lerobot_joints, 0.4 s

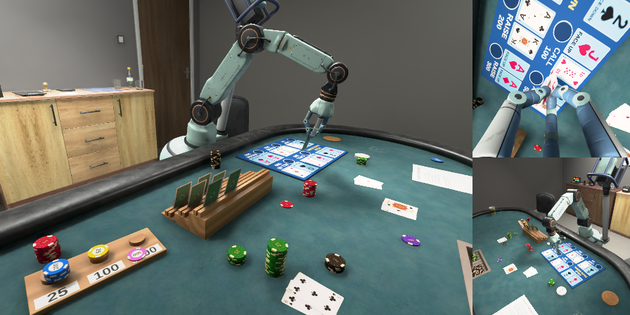R joints -16 17 85 1 79 19, 440 135 893, -24 1 -97, 97 -6 -24, 0, tips 0 -9 146, 6 4 147, -7 4 147. Torso joints 94. Base. Camera 774 -858 1148, -55 76 -35, 80 60 5
{"j1.pos": -15.5, "j2.pos": 17.1, "j3.pos": 84.9, "j4.pos": 1.0, "j5.pos": 79.1, "j6.pos": 18.7, "grip.pos": 0, "thumb_x.pos": 0.0, "thumb_y.pos": -9.2, "thumb_z.pos": 146.5, "index_x.pos": 6.2, "index_y.pos": 3.8, "index_z.pos": 146.9, "middle_x.pos": -6.9, "middle_y.pos": 4.2, "middle_z.pos": 146.7, "t1.pos": 94.3, "forward.pos": 0.0, "left.pos": 0.0, "turn_left.pos": 0.0}

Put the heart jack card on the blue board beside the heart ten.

{"j1.pos": -23.2, "j2.pos": 24.8, "j3.pos": 77.7, "j4.pos": 2.9, "j5.pos": 80.4, "j6.pos": 26.7, "grip.pos": 0, "thumb_x.pos": 0.0, "thumb_y.pos": -6.4, "thumb_z.pos": 145.0, "index_x.pos": 1.5, "index_y.pos": 1.6, "index_z.pos": 144.7, "middle_x.pos": -3.6, "middle_y.pos": 2.1, "middle_z.pos": 144.6, "t1.pos": 94.3, "forward.pos": -0.1, "left.pos": -0.1, "turn_left.pos": 0.0}
